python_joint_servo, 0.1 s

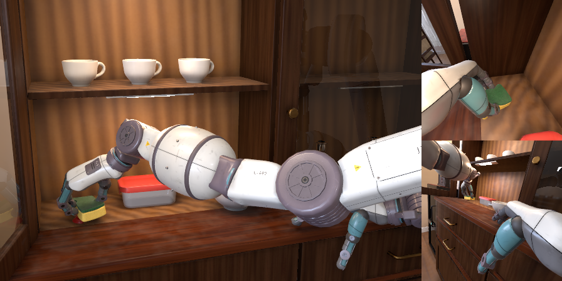R joints 5 18 -41 133 -39 -62 71, 494 16 926, 55 29 -79, 83 -28 47, 119, tips 21 -14 152, 30 130 154, 6 130 154. L joints 74 9 -33 43 7 -58 82, 1062 186 977, 37 -33 -87, -62 -78 3, 44, tips 21 -24 154, 30 -88 155, 6 -88 155. Torso joints 539. Camera 295 1029 1418, 42 -87 -24, -90 -44 1
right.servo_j([0.089, 0.314, -0.722, 2.316, -0.689, -1.074, 1.237])
right.gripper.move(0.119)
right.move_thumb(0.021, -0.014, 0.152)
right.move_index(0.030, 0.130, 0.154)
right.move_middle(0.006, 0.130, 0.154)
left.servo_j([1.293, 0.162, -0.570, 0.746, 0.130, -1.021, 1.432])
left.gripper.move(0.044)
left.move_thumb(0.021, -0.024, 0.154)
left.move_index(0.030, -0.088, 0.155)
left.move_middle(0.006, -0.088, 0.155)
torso.move(0.539)

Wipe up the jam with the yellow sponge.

right.servo_j([0.089, 0.314, -0.722, 2.315, -0.687, -1.073, 1.237])
right.move_middle(0.006, 0.130, 0.155)
left.servo_j([1.321, 0.156, -0.560, 0.660, 0.145, -0.967, 1.401])
left.gripper.move(0.028)
left.move_thumb(0.021, -0.031, 0.153)
left.move_index(0.030, -0.085, 0.154)
left.move_middle(0.006, -0.085, 0.154)
